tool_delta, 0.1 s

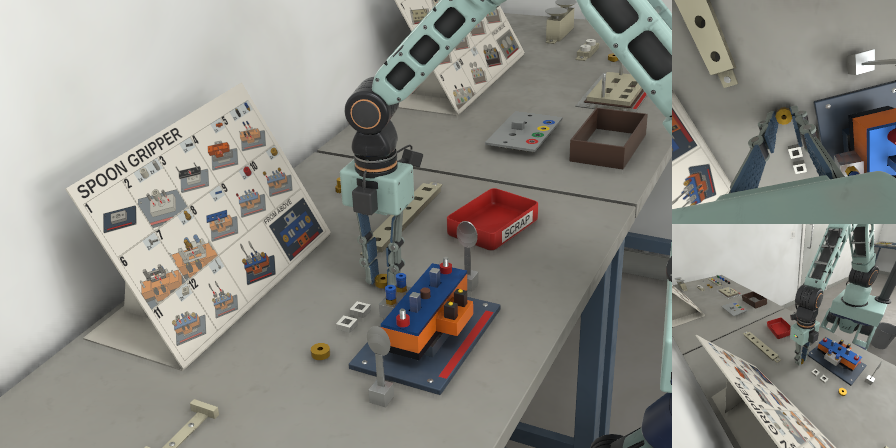R 12 787 1263, 0 100 0, 87 0 -49, 25. Base. Camera 814, -4 48 87, 100 8 0

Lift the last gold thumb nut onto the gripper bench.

R500500500500500500513 B500500500
